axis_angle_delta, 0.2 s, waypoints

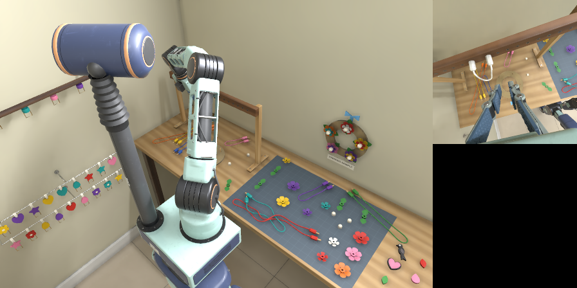R 441 454 348, 36 2 -93, -3 -100 -3, 21. Base. Camera -325 -507 1123, 51 57 -65, 71 -70 -7

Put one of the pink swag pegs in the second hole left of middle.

position: 1.1 -2.1 -5.1; rotation: -0.01 -0.71 -0.70 6.5
